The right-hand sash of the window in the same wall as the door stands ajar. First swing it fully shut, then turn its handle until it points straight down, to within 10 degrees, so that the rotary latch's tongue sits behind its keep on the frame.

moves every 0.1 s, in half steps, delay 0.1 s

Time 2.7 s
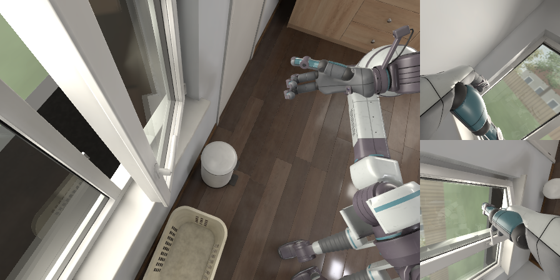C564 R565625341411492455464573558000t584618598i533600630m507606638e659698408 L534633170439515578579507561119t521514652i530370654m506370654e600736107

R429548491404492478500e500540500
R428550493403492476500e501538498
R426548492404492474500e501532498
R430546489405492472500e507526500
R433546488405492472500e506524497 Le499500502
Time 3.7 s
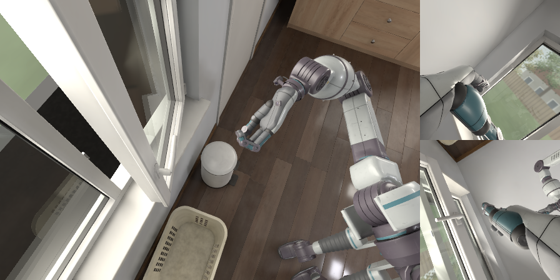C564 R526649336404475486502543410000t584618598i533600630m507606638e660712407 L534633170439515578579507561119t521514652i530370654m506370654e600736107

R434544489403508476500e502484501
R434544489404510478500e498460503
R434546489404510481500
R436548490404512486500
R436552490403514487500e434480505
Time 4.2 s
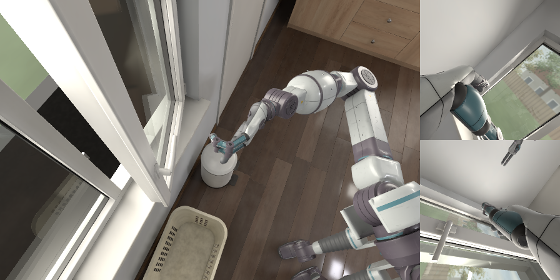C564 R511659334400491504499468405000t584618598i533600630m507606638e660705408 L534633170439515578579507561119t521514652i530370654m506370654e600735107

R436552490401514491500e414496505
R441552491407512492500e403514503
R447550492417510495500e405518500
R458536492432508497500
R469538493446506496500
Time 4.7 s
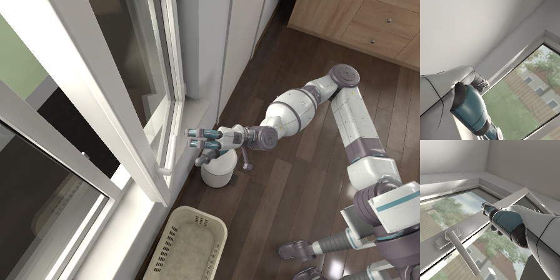C564 R494673332401512512485406468000t584618598i533601630m507606638e640704409 L534632170439515578579507561119t521514652i530370654m506370654e600735107

R478522494460504497500
R483518497472502500500
R489510498484502500500
hold
hold
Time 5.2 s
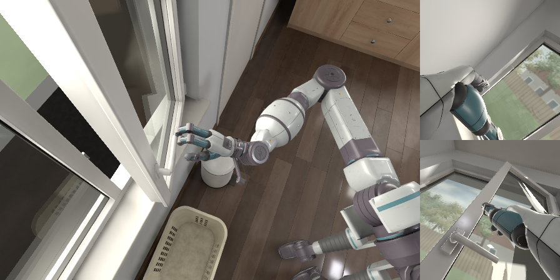C564 R488680331402517509483401501000t584618598i533601630m507606638e628705407 L534633169439515578579507561119t521514652i530370654m506370654e600736107

hold
hold
R497502498
R479510500
R461520500
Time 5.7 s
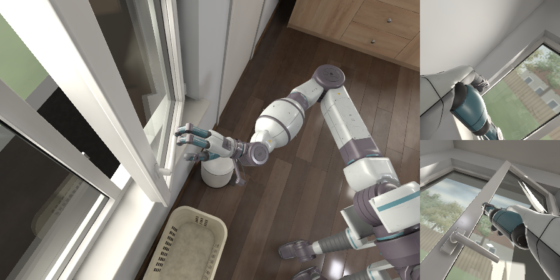C564 R488681331402517509483402502000t584618598i533601630m507606638e628704407 L534633170439515578579507561119t521514652i530370654m506370654e600736107

R445534503
R446546501
R460548502
R478544501
R494536503
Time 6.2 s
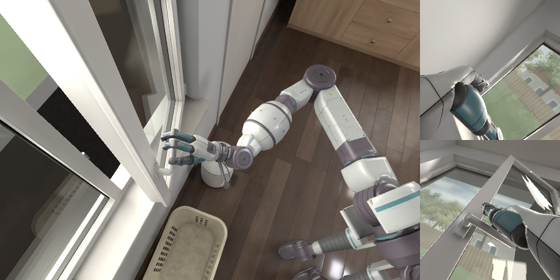C564 R476690331402517509483402502000t584618598i533601630m507606638e619703406 L534633170439515578579507561119t521514652i530370654m506370654e600736107

R500528500
R501516498
hold
hold
hold
R487500502500504500500i500494497m500493497
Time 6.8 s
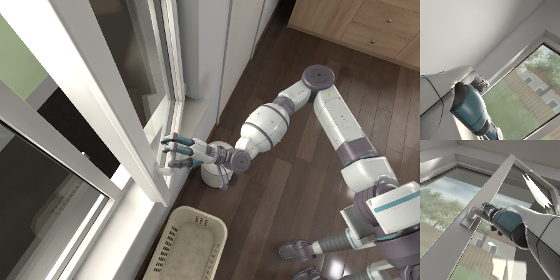C564 R476695331402517509483402501000t584618598i533601630m507606638e617702405 L534633170439515578579507561119t521514652i530370654m506370654e600736107

R468500502500508500500i499484491m500482491
R444502504500514500500i499484491m500483491
R423504508501518498500i499486490m500484489
R411506513501522498500i500497498m500497498
R408506515501524498500i500496497m500496497
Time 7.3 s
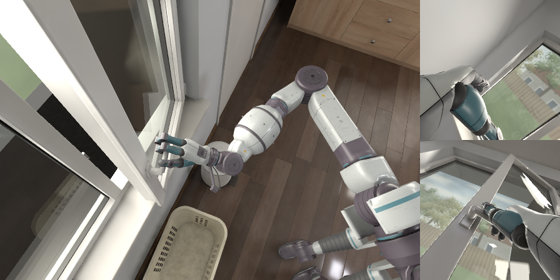C564 R470694332402517515484401503000t584619597i532584621m507588628e607701403 L535633170439515578579507561119t521514652i530370654m506370654e600736107

R410504519500526500500i500496496m500495496
R413502521500524500500i500495495
R427504522501522498500i500495495m500495495
R439506520501518498500m500496496
R458504517502514501500e458492477
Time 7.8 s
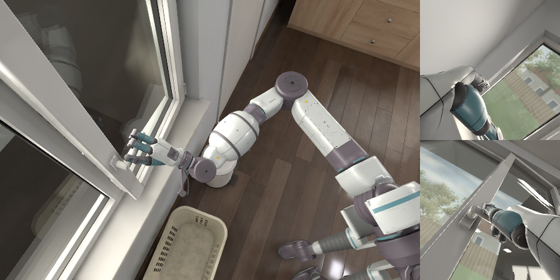C564 R446694337407518534484402507000t584619597i532579615m507578620e587700394 L534633170439515578579507561119t521514652i530370654m506370654e600736107

R470504512502510501500i500498498
R479504508502510501500i500498499m500499499
R482506508
R484506507502506501500
R485506505503506499500i500499499
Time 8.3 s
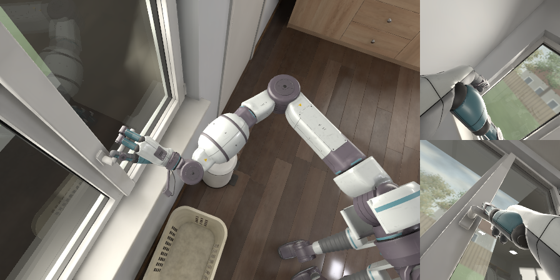C564 R439694340410518540484402508000t584619597i532578615m507575617e580698390 L534633169439515578579507561119t521514652i530370654m506370654e600736107

R488506505503506499500
R488506505
R488506505502506501500
R488506505
hold
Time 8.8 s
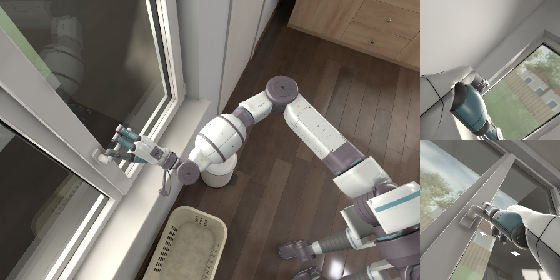C564 R436694341411517543485401508000t583619596i532578615m507575617e578698388 L534633170439515578579507561119t521514652i530370654m506370654e600736107

hold
hold
R490516501490502501500
R488524497477500507500
R484532491468500511500
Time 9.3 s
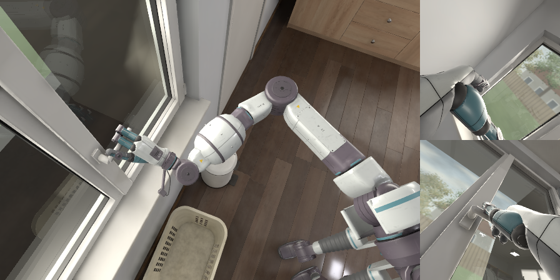C564 R436694341411516542487401510000t584619596i532578615m507575617e577699388 L535633169439515578579507561119t521514652i530370654m506370654e600736107

R486536487466502515500
R486542485463504515500
R485546482464504518500e452506463
R483542478464504518500
R481540477464504518500
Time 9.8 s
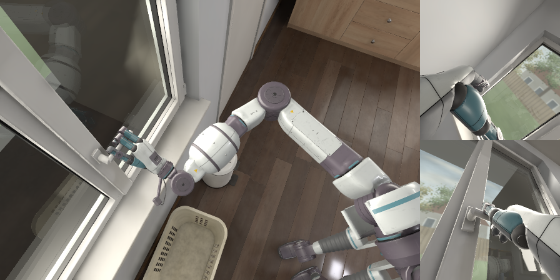C564 R434699337408517535498408539000t584619597i532580615m507577618e569700382 L535633169439515578579507561119t521514652i530370654m506370654e600736107

R480538474464504518500
R479538472464504518500
R479534469463504520500
R477532468463504520500
R476530465464504518500
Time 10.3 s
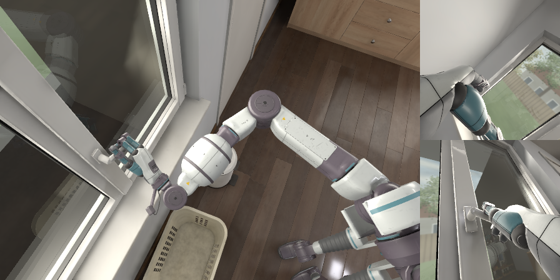C564 R431703332406514531511426567000t584619597i532580615m507578618e560702374 L535632170439515578579507561119t521514652i530370654m506370654e600736107

R476526463464504518500e457514451
R476522463464504518500e456514449
R475520460464504518500e461526452
R473516459464504518500e464544451
R474514457462504517500e467556450
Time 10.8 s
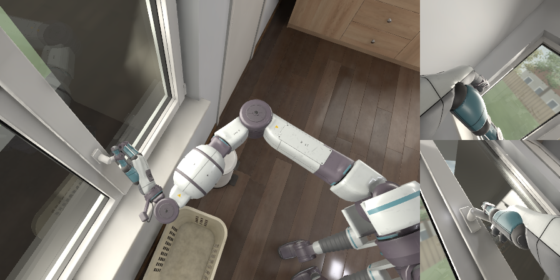C564 R428705325404508527520453586000t584619596i532579615m507578618e553706366 L535632170439515578579507561119t521514652i530370654m506370654e600736107

R472510456462504517500e467560446
R473506454464504518500e467562441
R473502454464504518500e472564442
R473500454464504518500e470562436
R476498458468504516500e474556438
